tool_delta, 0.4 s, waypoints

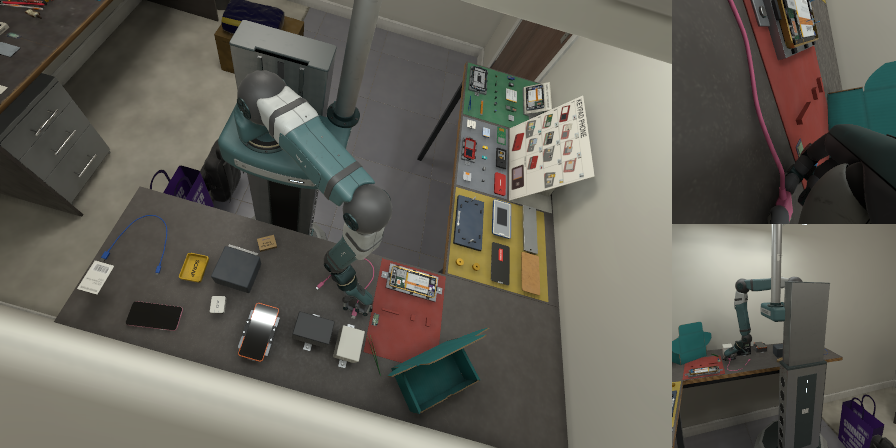R 216 1102 203, -12 85 -51, 97 0 -23, 4, tips 17 32 106, 19 59 107, 6 43 72. Base. Camera 1102, 12 89 43, 99 -14 0

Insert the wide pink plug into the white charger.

R498500496500500500496t503521488i503481489m500500495 B500500500
